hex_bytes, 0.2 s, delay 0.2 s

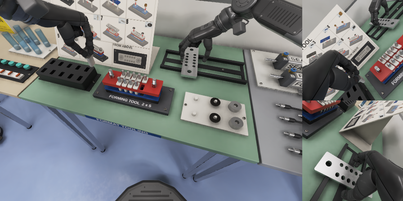R 171 355 468, 0 100 0, -96 0 28, 72, tips 15 3 124, 24 90 125, 6 90 125, -10 40 66, -22 39 60. L -184 240 346, 4 100 6, -52 8 -85, 1, tips 15 -37 124, 24 -52 126, 6 -53 126, -10 -41 61, -21 -40 55. Camera 397, 0 81 58, 100 0 0

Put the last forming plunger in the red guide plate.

7FB7FE804800800800409800800800800800800800800800800800800800800800A28775838800800800FFF800800800800800800800800800800800800800800800
